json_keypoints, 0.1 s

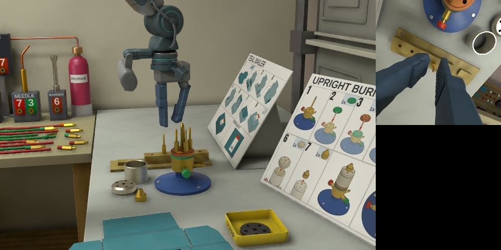R 657 -24 127, 0 -1 -100, -98 21 0, 16. Base. Camera 97 -1012 427, 52 82 -26, 84 -54 -1
{"arm": {"points": [657.3, -23.3, 247.2, 675.0, -27.9, 127.2, 639.8, -20.3, 127.2]}, "base": [0.0, 0.0, 0.000]}

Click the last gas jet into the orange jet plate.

{"arm": {"points": [660.5, 10.1, 232.8, 678.5, 8.0, 112.8, 642.6, 10.6, 112.8]}}
